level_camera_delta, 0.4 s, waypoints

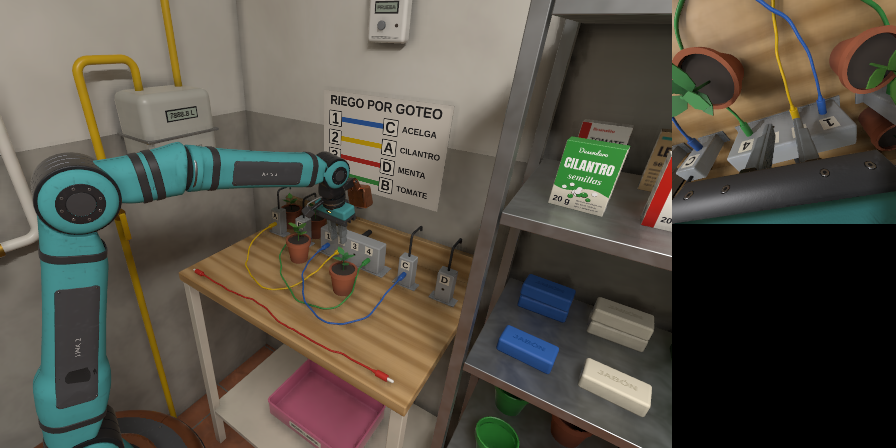R 18 542 959, 13 98 15, -75 0 66, 27. Camera 654, 1 46 89, 100 -2 0

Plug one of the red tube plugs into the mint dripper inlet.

R508440406507547489500
